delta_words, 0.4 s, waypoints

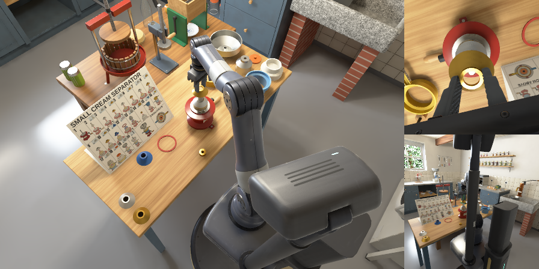R 0 908 784, -1 100 0, -66 -1 -75, 33. Base. Camera 1155, 1 86 51, 100 -1 0

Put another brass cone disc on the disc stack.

R down 43 near 1 close 12 B500500500
